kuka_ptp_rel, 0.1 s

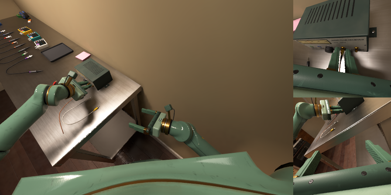R joints -6 23 -34 121 -126 32 -35, 343 12 873, 46 87 -19, 75 -50 -43, 110. L joints 24 51 -29 110 -160 54 -31, 558 282 891, 75 -24 -61, -61 -61 -51, 14. Torso joints 321. Head -6 57. Camera 142 -7 1344, 55 -5 -83, -10 -100 0

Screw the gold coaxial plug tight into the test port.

R: PTP_REL {A1 -0.02, A2 0.05, A3 0.01, A4 0.02, A5 0.10, A6 -0.04, A7 -0.05}
L: PTP_REL {A1 0.30, A2 0.13, A3 -0.14, A4 -0.20, A5 0.96, A6 0.02, A7 -0.37}
L: GRIP(22.6)
